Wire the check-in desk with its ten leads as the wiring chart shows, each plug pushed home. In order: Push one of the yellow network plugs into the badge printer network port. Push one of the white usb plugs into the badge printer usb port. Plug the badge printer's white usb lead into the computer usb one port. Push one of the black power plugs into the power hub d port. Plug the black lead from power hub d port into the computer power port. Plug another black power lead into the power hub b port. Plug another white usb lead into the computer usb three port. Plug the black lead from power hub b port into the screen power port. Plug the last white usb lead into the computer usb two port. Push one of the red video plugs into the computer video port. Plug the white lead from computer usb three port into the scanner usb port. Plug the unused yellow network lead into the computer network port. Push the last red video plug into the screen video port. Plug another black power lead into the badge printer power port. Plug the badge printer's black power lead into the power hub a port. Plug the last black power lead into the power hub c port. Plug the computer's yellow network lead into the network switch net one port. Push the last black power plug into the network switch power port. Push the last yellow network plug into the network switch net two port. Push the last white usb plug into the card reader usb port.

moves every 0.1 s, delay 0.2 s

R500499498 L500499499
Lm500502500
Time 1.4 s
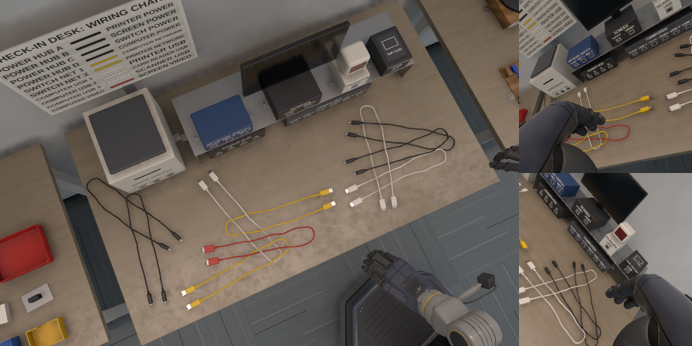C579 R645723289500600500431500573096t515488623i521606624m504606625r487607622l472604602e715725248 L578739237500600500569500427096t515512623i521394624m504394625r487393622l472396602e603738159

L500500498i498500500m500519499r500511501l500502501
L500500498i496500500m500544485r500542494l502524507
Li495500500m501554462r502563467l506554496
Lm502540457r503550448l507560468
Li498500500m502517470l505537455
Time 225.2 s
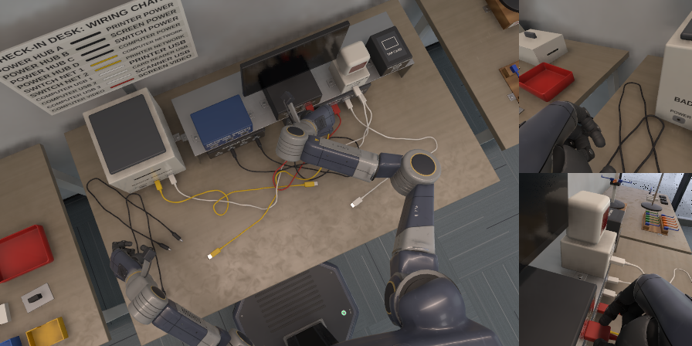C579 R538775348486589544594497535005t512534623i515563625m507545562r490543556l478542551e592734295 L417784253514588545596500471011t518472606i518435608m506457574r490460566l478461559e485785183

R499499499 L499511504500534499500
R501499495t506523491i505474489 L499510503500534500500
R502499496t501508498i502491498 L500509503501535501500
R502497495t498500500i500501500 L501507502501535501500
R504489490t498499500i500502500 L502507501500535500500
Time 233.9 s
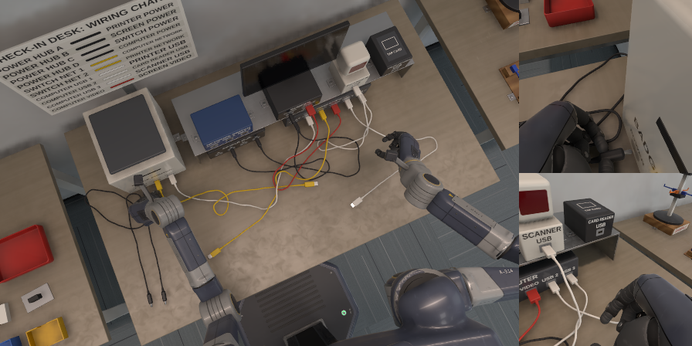C579 R588777323460588525553500585013t515527624i515567625m507543574r490540566l479539559e653712239 L415805290498586551585474547001t517464606i519442609m506455562r490457556l478458551e475778210

L500500498499500500500
L499500500t505475482i506527477
L498500503
L497499505
L497499505
hold
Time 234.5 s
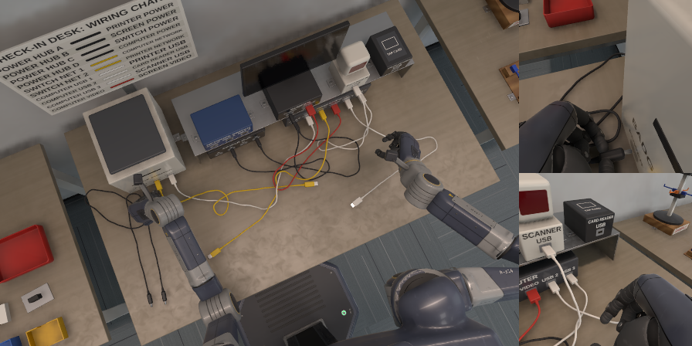C579 R588776323460588525553500585013t515527624i515567625m507543574r490540566l479539559e653712239 L414805290498586551585474547001t517464606i519442609m506455562r490457556l478458551e475777211

hold
hold
L499499503
L499498505
L499498506
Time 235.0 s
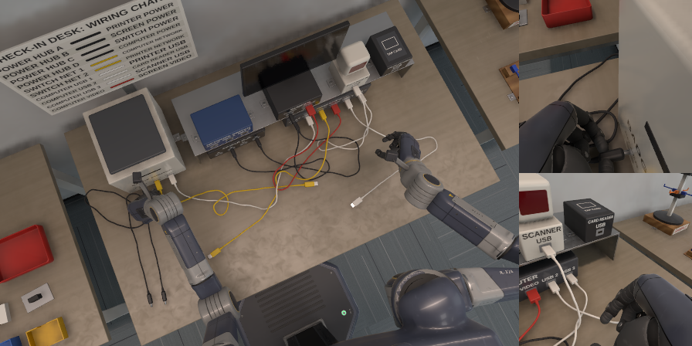C579 R588776323460588525553500585013t515527624i515567625m507543574r490540566l479539559e653712239 L414805291498586550584474547001t517464606i519442609m506455562r490457556l478458551e474777212

L498497507
L498497507
L499498506
hold
hold
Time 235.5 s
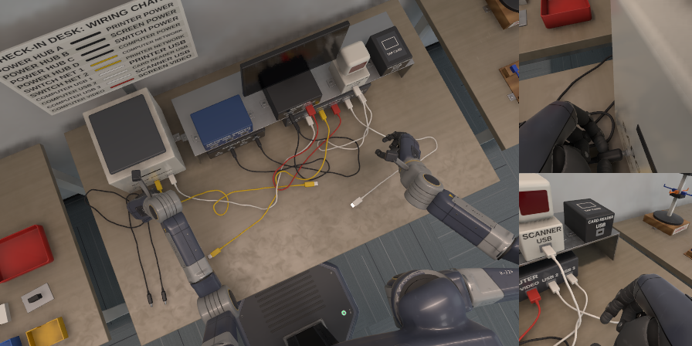C579 R588776323460588525553500585013t515527624i515567625m507543574r490540566l479539559e653712239 L414805292498586550584474548000t515464606i519442609m506455562r490457556l478458551e474776213

hold
L500498506
hold
L500498507
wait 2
L502499505
L503500503t508476483i507527476
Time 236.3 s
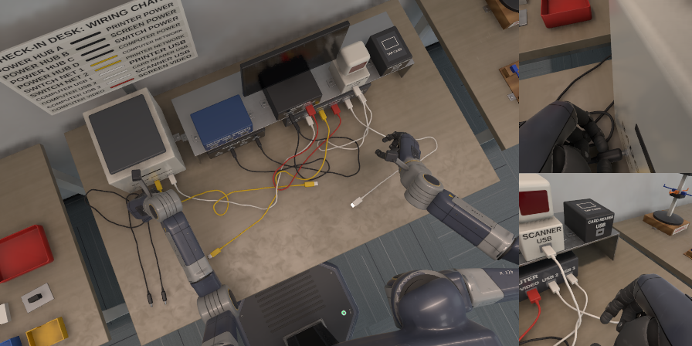C579 R588776323460588525553500585013t515527624i515567625m507543574r490540566l479539559e653712239 L414805292498587550584474548001t515464606i519442609m506455562r490457556l478458551e474776213

L501500505
L499500507
L498499507
hold
hold
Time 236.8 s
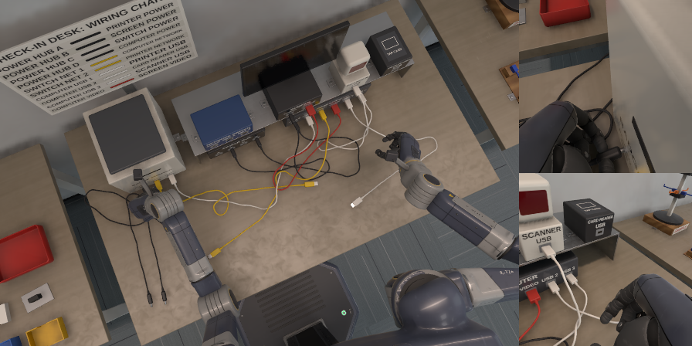C579 R588776323460588525553500585013t515527624i515567625m507543574r490540566l479539559e653712239 L415806293498587550584474547001t517465606i518442608m506455562r490457556l478458551e474776213

L499495503
L499492502
L498493504
L497494506
L497495507
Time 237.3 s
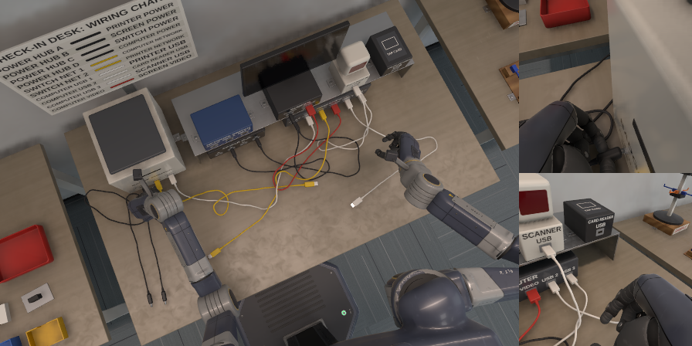C579 R588776323460588525553500585013t515527624i515567625m507543574r490540566l479539559e653712239 L415805292499587550584474547001t518465606i518442608m506455562r490457556l478458551e474776213

hold
hold
hold
L498496505t504473480i507527479
hold
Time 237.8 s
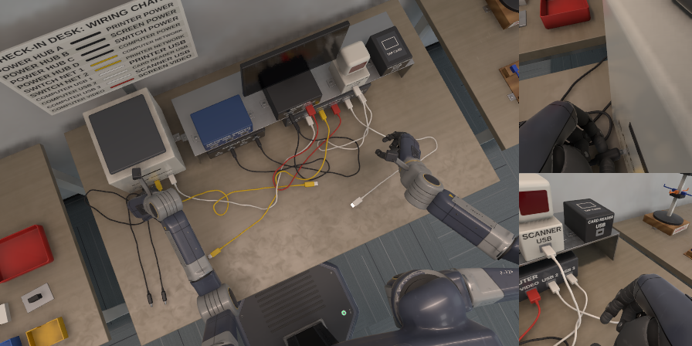C579 R588776323460588525553500585013t515527624i515567625m507543574r490540566l479539559e653712239 L414804293498587550584474547001t518465606i518442608m506455562r490457556l478458551e474776214

L497496505
L497496506
L497496507
L496496508
L496496508
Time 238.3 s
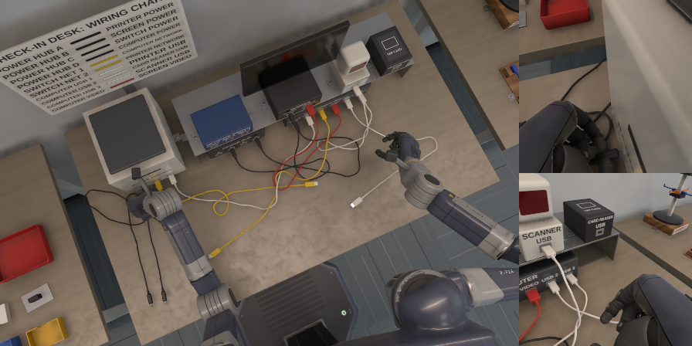C579 R588776323460588525553500585013t515527624i515567625m507543574r490540566l479539559e653712239 L414804293498587550584474548001t516464606i518442609m506455562r490457556l478458551e474776214

Li507528477
L497497508
hold
hold
L499501504
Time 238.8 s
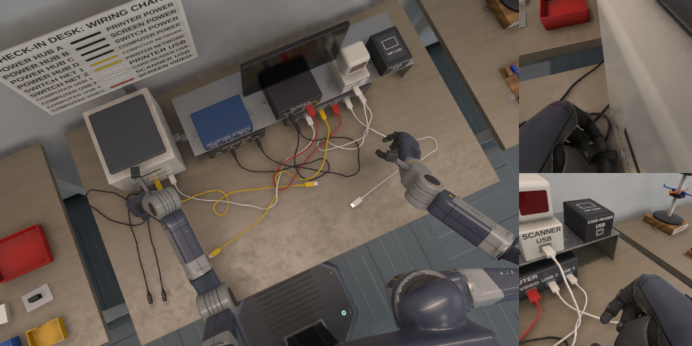C579 R588776323460588525553500585013t515527624i515567625m507543574r490540566l479539559e653712239 L413804293498587550584474548000t514464606i518442609m506455562r490457556l478458551e473775215

L500505502
L500505504
L499503507
L499500507
hold
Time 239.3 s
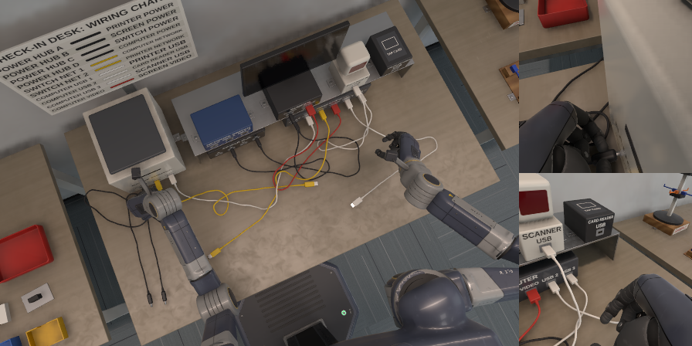C579 R588776323460588525553500585013t515527624i515567625m507543574r490540566l479539559e653712239 L413806294498587550584474548000t514463605i518441609m506455562r490457556l478458551e473776214

hold
hold
L499499503
L500499500
L500499499
L501499498t506480487i505523484
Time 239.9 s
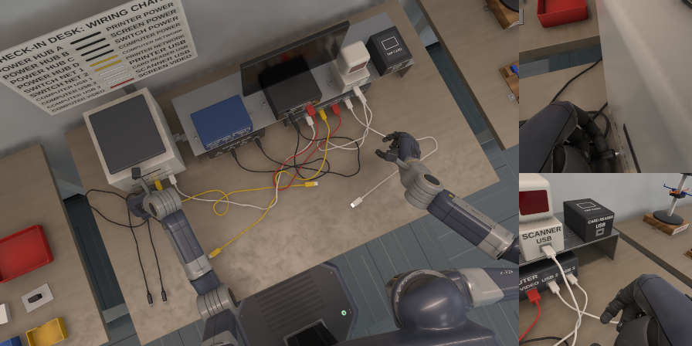C579 R588776323460588525553500585013t515527624i515567625m507543574r490540566l479539559e653712239 L413806294498586551584474547000t514463605i518441609m506455562r490457556l478458551e474776214

Lt502493496i502509495
Lt500501500i500499500
Lt499502500i499498500
Lt499504500i499496500
Lt499504501i499496500
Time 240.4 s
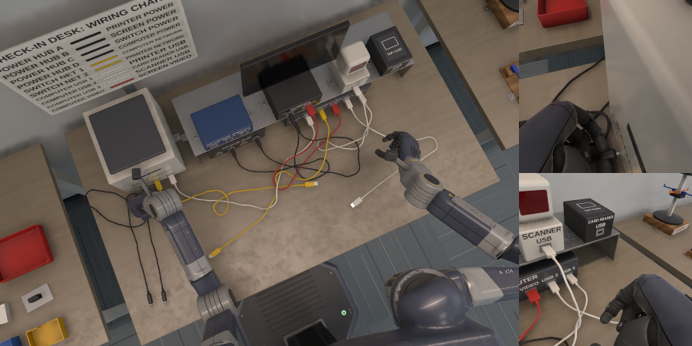C579 R588776323460588525553500585013t515527624i515567625m507543574r490540566l479539559e653712239 L414806293498586551584474547002t514465606i518440610m506455562r490457556l478458551e474776213

Lt500502500
hold
hold
L500500497501501499500
L501500495502503499500
L501500494502503499500
